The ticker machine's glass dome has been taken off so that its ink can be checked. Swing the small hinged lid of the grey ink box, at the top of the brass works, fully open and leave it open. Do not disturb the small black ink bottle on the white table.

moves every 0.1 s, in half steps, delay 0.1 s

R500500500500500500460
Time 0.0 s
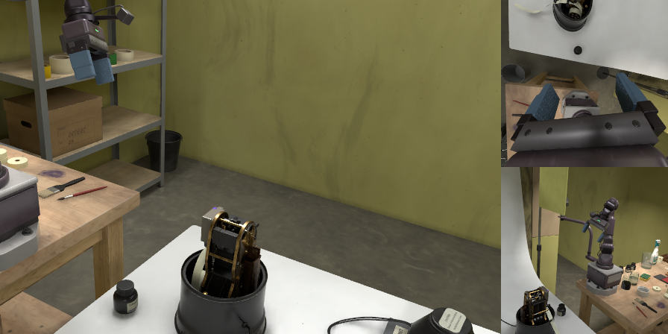C524 R422564493531589467491468406094e334525493

R513508500500504500460
R533520498501510502460
R556532496501514504460
R571542495500516504460
R579548494499516503477
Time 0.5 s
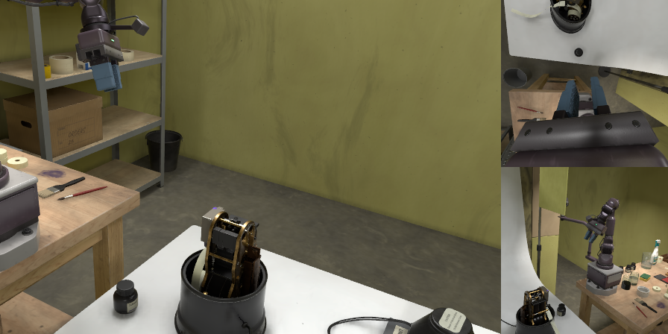C524 R432570492527590465484468407012e342524496

R581550493501514502500
R580552491501514502500
R580554491499514503500
R578554492498514501500
R577554490498516501500
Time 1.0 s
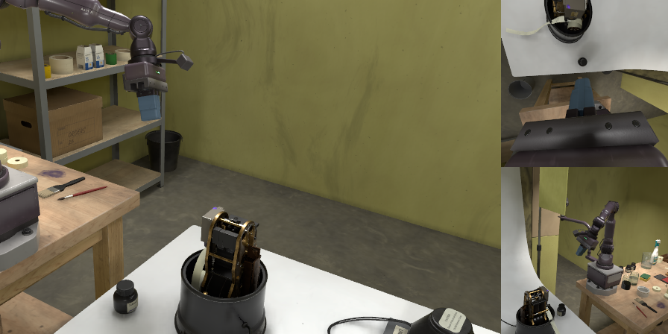C524 R454584490518590461472467410000e368526502

R577556488498516501500
R575558489499514503500
R574558487498514501500
R573560485498514501500
R572562486498516501500
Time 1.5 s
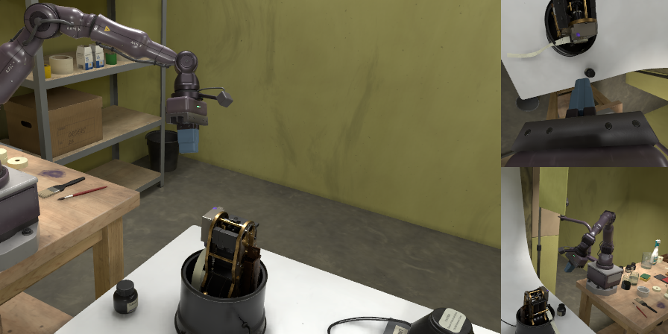C524 R475600487511590457460465416000e394538506

R569564485498516501500
R560560484498512501500
R552554485498510501500
R541542489497508499500
R529532491
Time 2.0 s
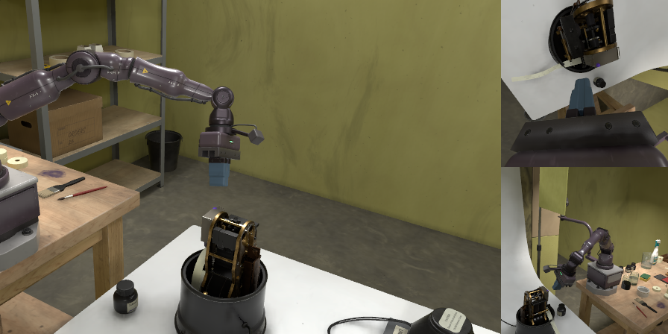C524 R491616482504589455450462422000e414560505

R519520493
R510510498500500500500
hold
hold
R499502498
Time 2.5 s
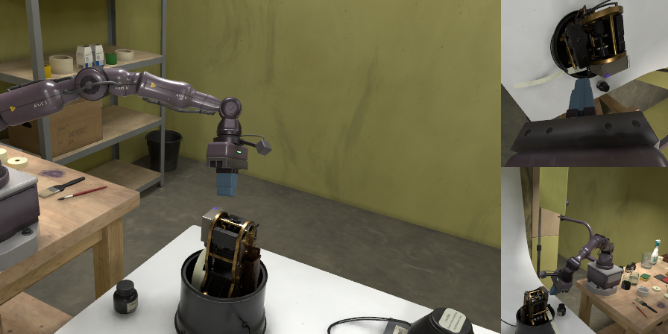C524 R495620481503589454449462423000e418569504

R496516491
R495530481
R493534477
R492530478
R491520482
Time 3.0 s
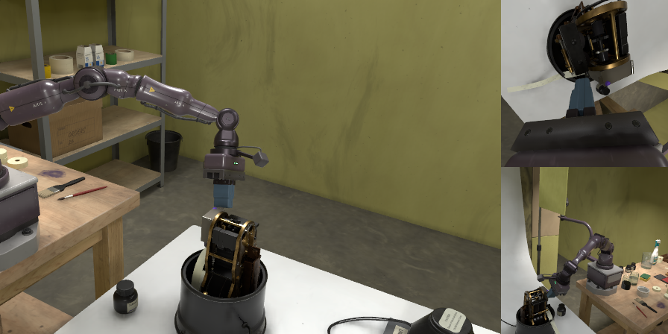C524 R493627477503589454449462423000e418568503

R492508486
R496496491
R499488496
R499478498
R499470498
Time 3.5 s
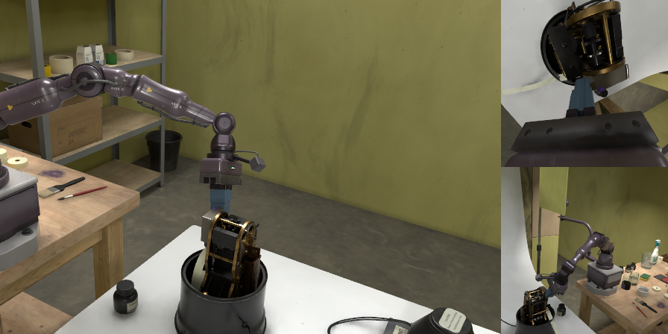C524 R492627475504589454449462423000e417566501

R498464494
R494462489
R490462480
R486466473e488476496
R484472468
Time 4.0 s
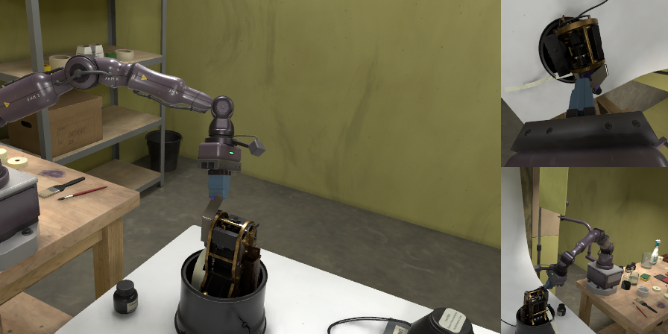C524 R490616471504589454449462423000e415562500

R484478468
R482488464
R483496466
R484500470
R486502475
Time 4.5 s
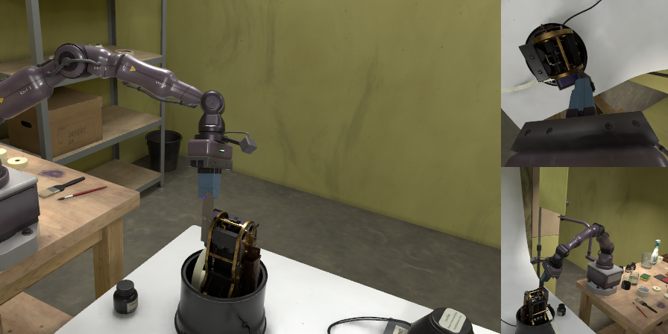C524 R485613462504589454449462423000e411556497

R490504480
R495504487
R497504493
hold
R497502497
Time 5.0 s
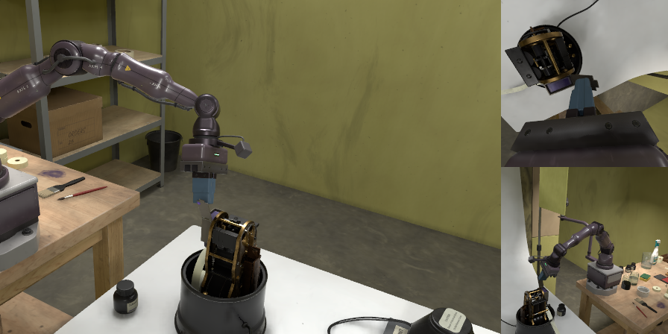C524 R484613458504589454449462423000e410554495

R499500498
R504492509
R510480522
R515472529
R511472524
R505482513
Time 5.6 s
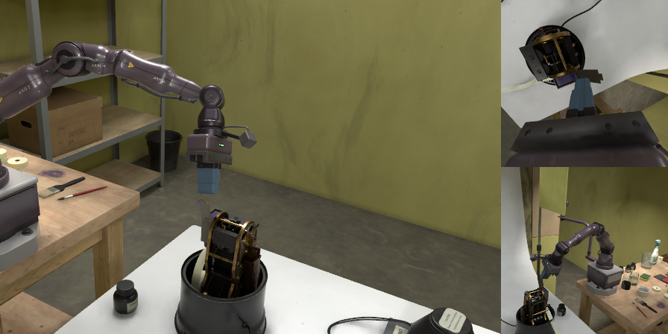C524 R486609462504589454449462423000e410555497

hold
hold
hold
R503476507508498493540
R502452516513496484540
R491442522514494482540
